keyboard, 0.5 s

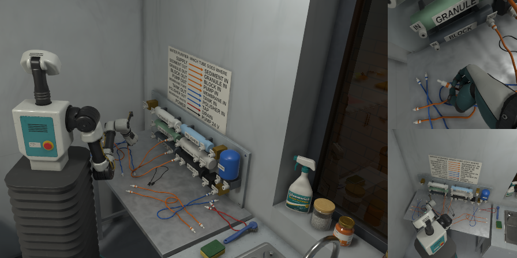R -366 1039 1945, -46 60 65, 83 55 7, 0, tips 17 40 106, 19 56 108, 7 45 63, -10 43 56, -22 42 51. Base. Camera 1970, 2 44 90, 100 -5 0

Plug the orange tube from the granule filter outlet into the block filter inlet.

> d37 f31 w51 k8 e32 j9
